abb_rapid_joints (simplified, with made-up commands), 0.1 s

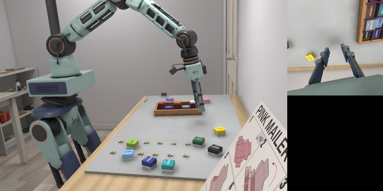R joints -7 54 -18 79 26 42 -35, 663 -29 91, 15 4 -99, -25 97 0, 44. Torso joints 424. Base. Camera 706 -1052 401, -26 93 -24, 97 25 -8
MoveAbsJ [-7.3,53.7,-18.0,79.0,25.8,42.5,-35.1], v10, fine, tool0;
g_MoveTo 44.0;
Set_torso [424.1];
Set_base [0.0,0.0,0.0];

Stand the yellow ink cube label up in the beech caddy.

MoveAbsJ [-0.4,58.8,-17.0,68.2,25.4,47.9,-41.1], v500, fine, tool0;
Set_base [0.0,-0.1,0.0];
